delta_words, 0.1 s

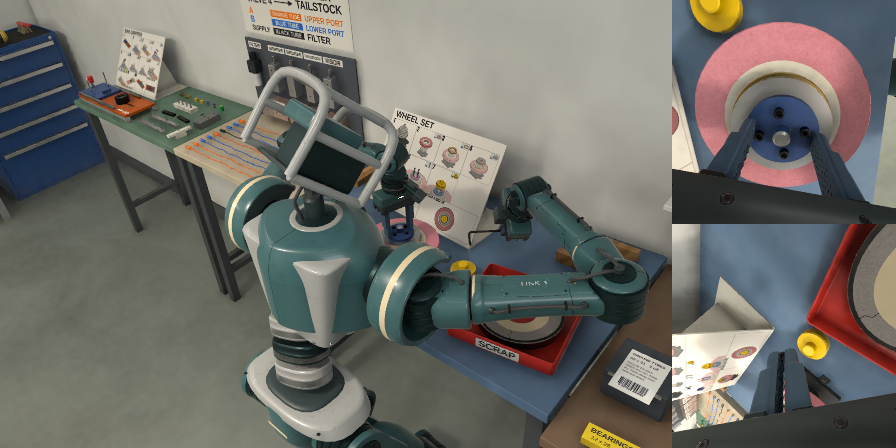R 301 826 1080, -7 83 55, -4 55 -83, 4. L 55 866 1187, 1 100 1, -90 1 -44, 56. Base. Camera 1007, -7 57 82, 99 13 0

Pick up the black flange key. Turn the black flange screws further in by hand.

R left 10 up 10 near 7 tipaway 3 ccw 9 close 4 L left 6 near 6 tipnear 1 cw 1 tipleft 1 close 2 B500500500
